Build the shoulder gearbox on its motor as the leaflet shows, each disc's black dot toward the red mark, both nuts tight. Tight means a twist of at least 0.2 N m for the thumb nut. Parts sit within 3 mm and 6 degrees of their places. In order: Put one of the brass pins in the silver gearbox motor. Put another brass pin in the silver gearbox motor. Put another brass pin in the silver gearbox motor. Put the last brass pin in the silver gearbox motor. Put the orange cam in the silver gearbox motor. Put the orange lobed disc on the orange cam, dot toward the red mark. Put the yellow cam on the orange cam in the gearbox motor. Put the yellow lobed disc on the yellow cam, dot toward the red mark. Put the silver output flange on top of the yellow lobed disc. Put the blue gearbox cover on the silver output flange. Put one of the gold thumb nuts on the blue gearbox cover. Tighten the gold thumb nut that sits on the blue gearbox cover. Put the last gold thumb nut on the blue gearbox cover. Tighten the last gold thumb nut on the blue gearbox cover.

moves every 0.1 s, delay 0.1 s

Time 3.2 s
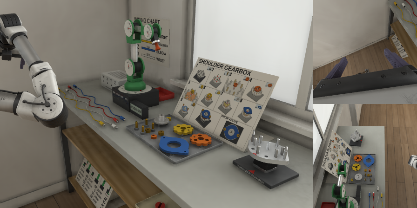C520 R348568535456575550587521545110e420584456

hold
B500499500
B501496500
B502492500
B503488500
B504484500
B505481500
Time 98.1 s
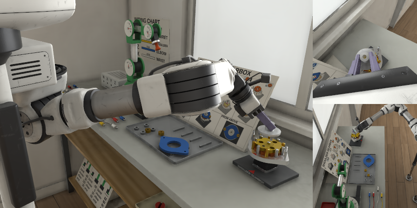C520 R589597450569572492488500401025e516539371

R499505500
hold
hold
hold
R500501501
R501502501
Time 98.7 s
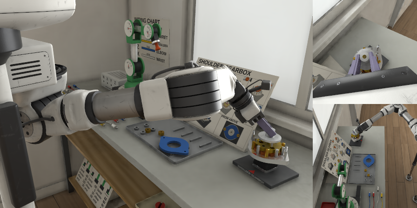C520 R589601450569571492488500401025e517541371

R501504501
R501504501
R500505501
R500505500
R500505500
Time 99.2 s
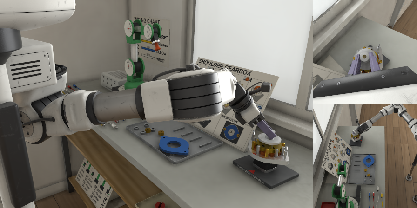C520 R590603450569572492488500401025e517542372

R500505500
R500505500
R500506500
R500505500
R500506500
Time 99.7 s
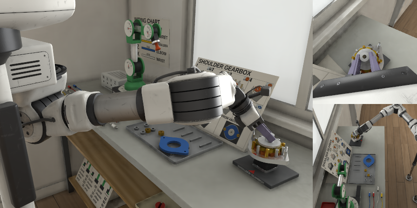C520 R590606450569571492488500401025e518544372

R500504500
hold
hold
R500500500500500500500
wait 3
R500501500500500500515
R500501500500500500508
R500502500
hold
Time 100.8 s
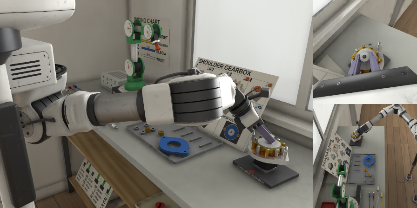C520 R590607450570571491488500401025e518544372

hold
hold
hold
hold
R500491500
R498484500
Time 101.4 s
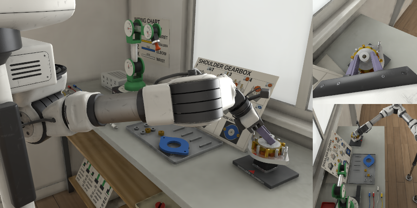C520 R590607450570571491488500401033e518545372

R493483501500499500500
R485490503500497500521
R470499505500493500500
R456507506500490500500
R444512509500488500500
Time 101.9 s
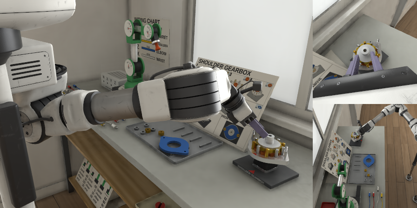C520 R581602451570571496495500400033e516541369

R437514511500486500500
R433516515500485500500e496500492
R433516519500485501500e500501499
R435516526499484501500e505502510
R437516532499484500500e511507520
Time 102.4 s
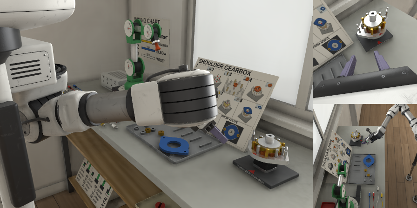C520 R549609459569571513519500402054e513541364

R441516538500484500500e514510533
R443515543500485500500e518512541
R446515547500485500500e518513549
R449515548500485500500e515514555
R457513542500487500500e511512548
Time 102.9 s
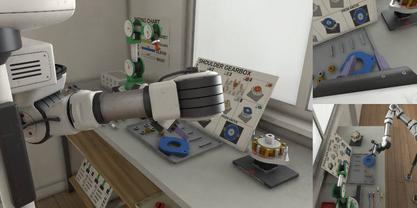C520 R520616479563571531545500411054e521546381

R465511534500490500500e507511541
R477511522500493500500e504510527
R486512513500496500500e503509517
R494509505
hold
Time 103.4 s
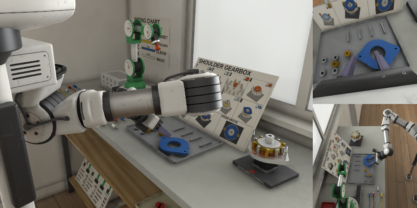C520 R507622492559571540556500417054e524551399

R500500500
hold
hold
R506506505
R511513509500499500500
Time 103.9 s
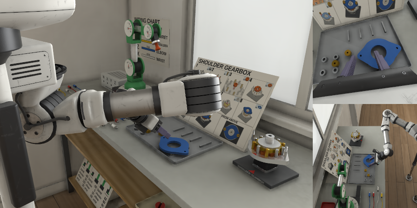C520 R507622492559571540556500417054e524552400

R511518509
R506518506
R503512503
hold
R500501500
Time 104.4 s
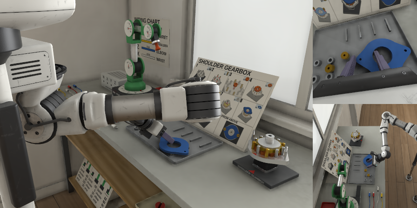C520 R511630495558571540557500418054e525557402

R500500500500500500477
hold
R500500500
hold
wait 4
R500491500
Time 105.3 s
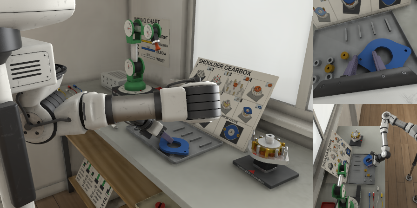C520 R511630495558571540557500418042e525557402

R501481500e499485495
R505466498e497475488
R512458494500501500500e495471480
R525458489e493471467
R537465483500502501500e491476458
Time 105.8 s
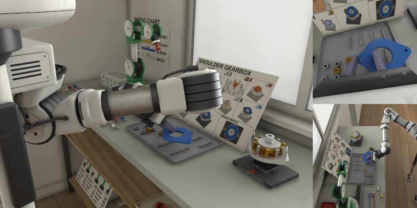C520 R514616494558571540556500417042e524549397

R548474478e488481453
R553481475501502500500e487487453
R558483474501502499500
R558484473500503500500
R559483473500503500500
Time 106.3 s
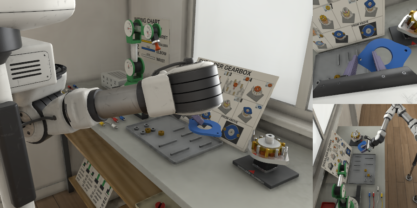C520 R539605482559571538554500416042e518540375

R558483473e486492472
R559483472500502499500e487491478
R557483473500502499500
R553485475500503500500
R547488478
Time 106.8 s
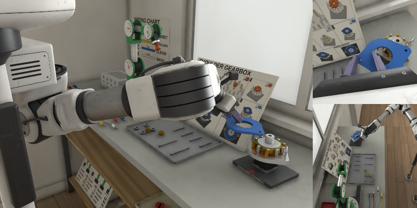C520 R568597469561571536551500414042e511537362

R539499482500502500500
R531511485
R519519491e504512500
R509520496e503510500
R502513500e502506500
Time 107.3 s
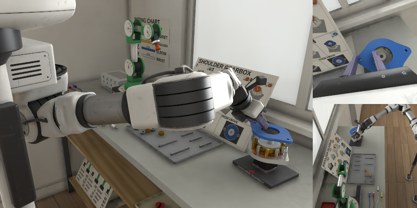C520 R584600462561571534549501413042e511541360

Re501503500
hold
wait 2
R499502500
R499504500500500499500
R499505500
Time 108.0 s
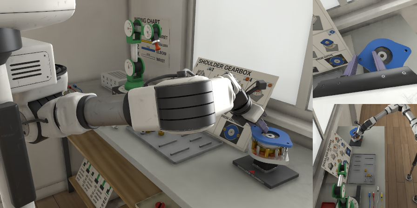C520 R584602462561571534549500413042e512542360

R500505499
R500505499
R500506500
R500506500
R500505500
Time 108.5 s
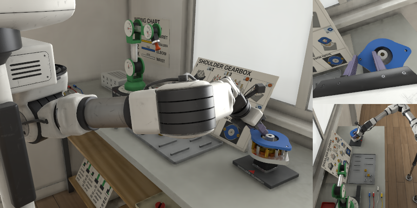C520 R584605462562571535549500413042e512544360

R500505500
R500505500
hold
hold
hold
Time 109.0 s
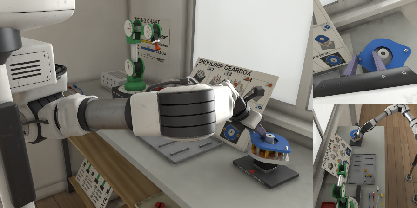C520 R584607462562571534549499413042e513545360

R500501500500500501514
R500501500500500501504
hold
hold
hold
hold
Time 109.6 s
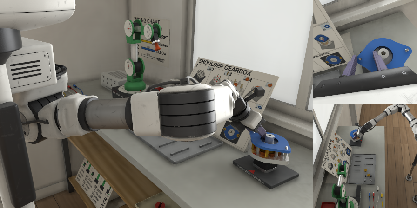C520 R584608462562571534549500413046e513545360

R500499500
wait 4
R500491500
R498482502500499500500
R491477506499496502500
R481481512498491504487
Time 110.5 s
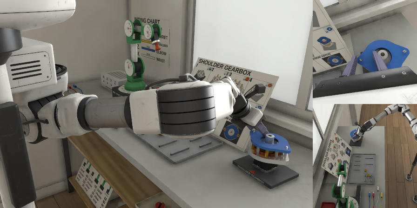C520 R584604462561571534549500413046e512543360

R471491520496485506500e498484506
R462504525493481508500
R453513531491476510500
R445517535489473511500
R441518536487471511500
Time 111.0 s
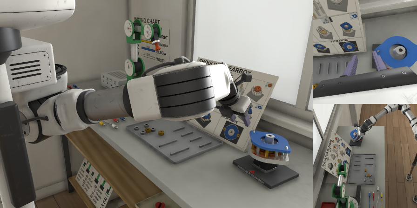C520 R571601470546579540567499426044e512537364

R440518536486470509500
R441518535485470508500
R442518534484470506500
R442517533484470504500
R443517533484471503500
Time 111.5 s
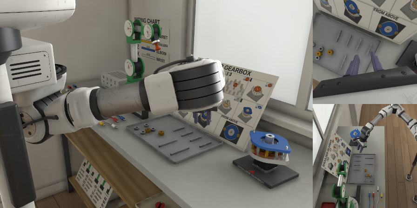C520 R539611489510594532596499473033e520540382

R444516532484471501500
R447516531484472499500
R454513526486476498500
R464511521489481498500
R478511514493487499500
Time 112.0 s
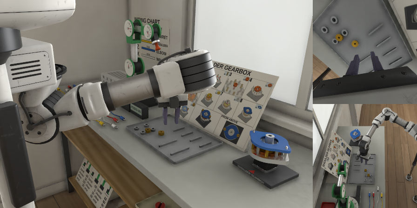C520 R512619504499600507598500522033e522541412

R488512508497493499500
R495509503499497499500
hold
hold
hold
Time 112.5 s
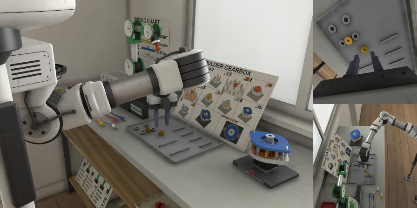C520 R505623508500600500594500535033e520543421

R500505501
R500512503
R500518504500501500500
R500520504
R500519502
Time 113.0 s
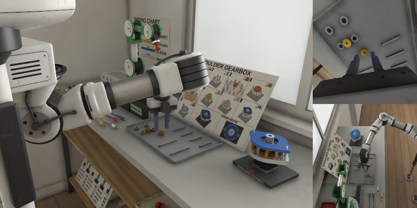C520 R505628509500600500594500534033e521545423

R499515500
R499509500
hold
hold
R500500500500500500478
hold
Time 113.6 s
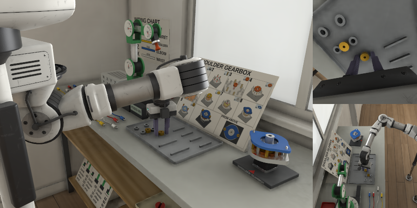C520 R505633510500600500594500534033e521548424

hold
hold
hold
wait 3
R501491500
R502483499500499500500
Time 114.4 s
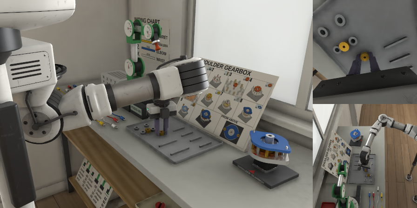C520 R505633510500600500594500534023e521548424

R508480496500495500500
R516483490500490500500
R530483483500481500500
R542481476500473500500
R551480470500467500500
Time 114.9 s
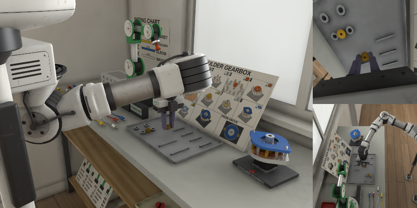C520 R514624505500600500586500551023e521545418

R556479468500464500500
R557478467499462500500
R558477467499462499500
R558477467500462499500
R558478467500462499500
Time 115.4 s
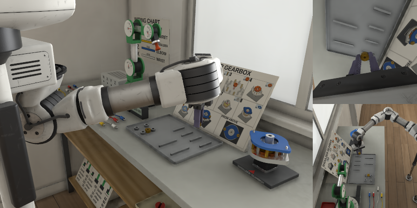C520 R539614491500600500545500589023e523545402

R558478467500461499500
R557478467500461499500
R556478468500462499500
R553480469500465499500
R544484474499471499500
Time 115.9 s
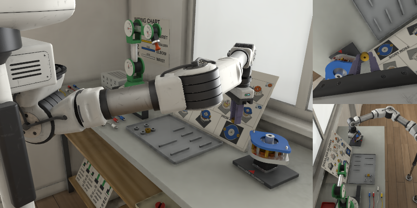C520 R570602473499600501475499597023e523546395

R533491481499477499500
R521502489499485499500
R511512494500492500500
R505511498500497500500
hold
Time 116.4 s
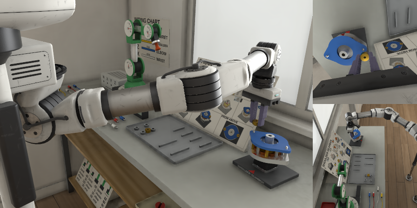C520 R583601465499600500448499585023e524547398

R500500501
hold
hold
R499500499
R497501498
R496501498
